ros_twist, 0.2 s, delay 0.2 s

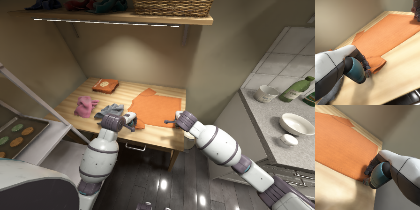R 581 -40 841, 0 1 -100, 100 1 0, 13, tips 22 41 154, 29 74 155, 6 75 154. L 504 271 840, 2 1 -100, -100 0 -2, 0, tips 22 -52 149, 29 -70 153, 6 -69 151. Base. Head 12 48. Camera 151 16 1507, 66 14 -74, 21 -98 0

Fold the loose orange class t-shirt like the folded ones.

right_twist: {linear: {x: 0.009, y: 0.000, z: 0.001}, angular: {x: 0.00, y: 0.00, z: 0.00}}
right_gripper: {position: 0.000}
right_thumb: {thumb_x: 0.011, thumb_y: 0.094, thumb_z: -0.038}
right_index: {index_x: 0.000, index_y: -0.064, index_z: -0.024}
right_middle: {middle_x: 0.000, middle_y: -0.033, middle_z: -0.014}
left_twist: {linear: {x: 0.009, y: -0.001, z: -0.003}, angular: {x: 0.00, y: 0.00, z: 0.00}}
left_gripper: {position: 0.000}
left_thumb: {thumb_x: 0.000, thumb_y: -0.006, thumb_z: 0.001}
left_index: {index_x: -0.001, index_y: 0.006, index_z: 0.001}
left_middle: {middle_x: 0.000, middle_y: 0.008, middle_z: 0.001}
cmd_vel: {linear: {x: 0.000, y: 0.000}, angular: {z: 0.00}}
head: {pan: 0.00, tilt: 0.00}
